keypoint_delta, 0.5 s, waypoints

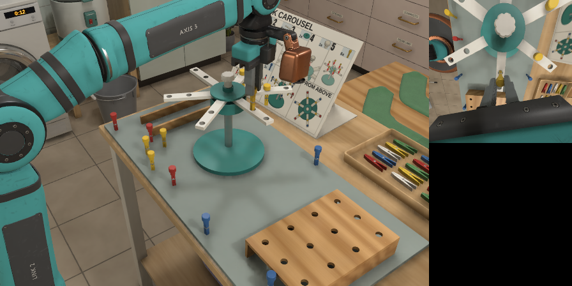R 75 536 913, 0 100 0, 61 0 79, 17. Camera 807, -2 61 79, 100 3 0

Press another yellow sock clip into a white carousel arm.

R500544499510500514489500488
